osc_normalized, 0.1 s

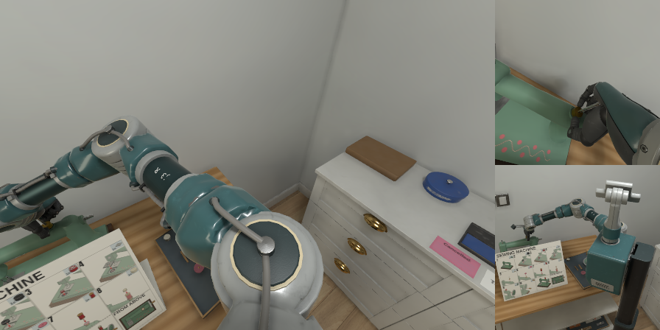R 700 -308 199, 1 -3 -100, 66 -75 3, 13, tips 18 28 106, 18 66 108, 7 45 69, -10 42 62, -21 40 56. Base. Head -80 43. Camera 69 -86 752, 12 -72 -68, -99 -17 0

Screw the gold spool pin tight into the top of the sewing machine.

[0.000, 0.000, 0.000, 0.000, 0.000, 0.000, 0.80, -0.024, 0.004, 0.000, 0.024, -0.009, 0.001, 0.000, 0.000, 0.000, 0.000, 0.000, 0.000, 0.000, 0.000, 0.000, 0.000, 0.000, 0.000, 0.000, 0.000]
